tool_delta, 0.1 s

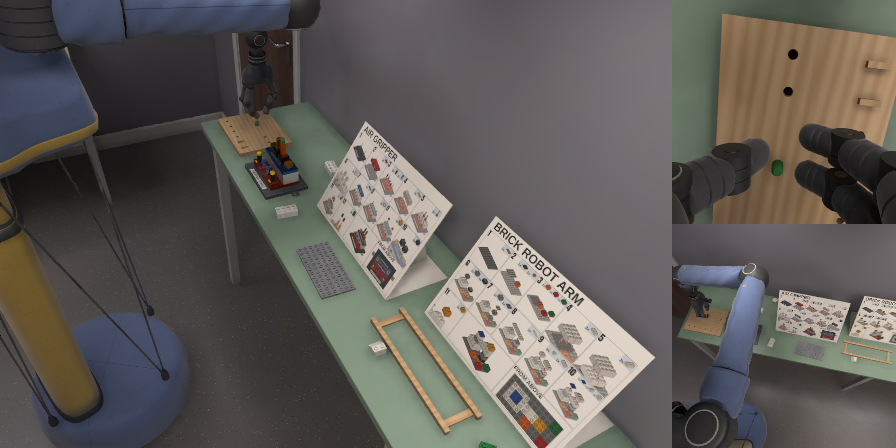R -237 900 1669, -1 100 0, -86 -1 -50, 19, tips 0 -22 177, 15 20 178, -15 20 178. Base. Camera 1004, 2 65 76, 100 -4 0

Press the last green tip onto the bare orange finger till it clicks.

R466494520499500542499t500500500i500500500m500500500 B500500500
